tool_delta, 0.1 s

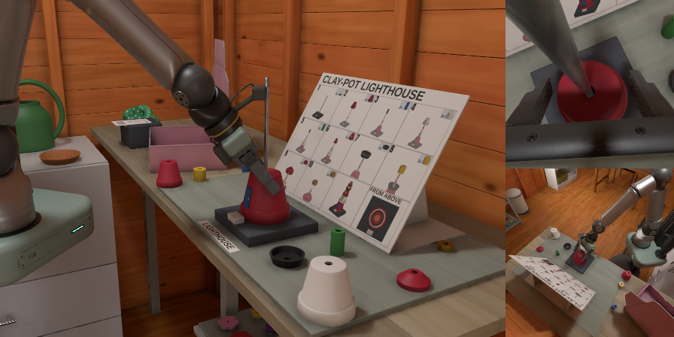R 32 288 878, 61 79 9, 15 0 -99, 83. Base. Camera 392, 0 29 96, 100 -1 0

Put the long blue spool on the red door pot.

R494500490500500500500 B500500500
